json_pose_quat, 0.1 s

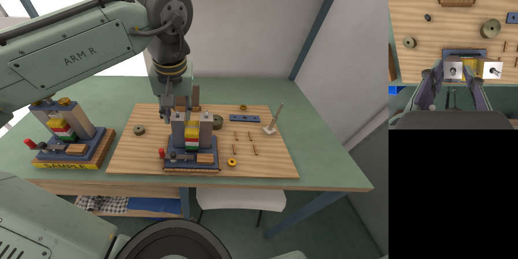R 564 -80 160, 17 -5 -98, -33 -94 0, 43. Base. Head -17 47. Camera 232 -24 454, 65 -20 -73, -30 -95 0
{"arm": {"position": [0.564, -0.080, 0.160], "rotation": [0.013, 0.982, -0.166, 0.088], "gripper": 0.043}, "base": [0.000, 0.000, 0.000], "head": [-0.303, 0.816]}

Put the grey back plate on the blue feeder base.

{"arm": {"position": [0.569, -0.082, 0.182], "rotation": [0.015, 0.976, -0.200, 0.083]}}
